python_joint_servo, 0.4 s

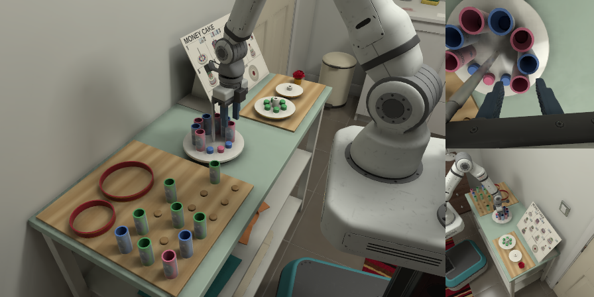R joints 22 34 121 1 24 -2, 497 -167 857, -1 0 -100, -36 -93 0, 44. Torso joints 530. Base. Camera 238 690 1447, 25 -75 -62, -95 -32 0
arm.servo_j([0.386, 0.595, 2.114, 0.023, 0.417, -0.042])
arm.gripper.move(0.044)
torso.move(0.530)
base.move(0.000, 0.000, 0.000)

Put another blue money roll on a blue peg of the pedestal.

arm.servo_j([0.235, 0.503, 2.200, 0.016, 0.420, 0.237])
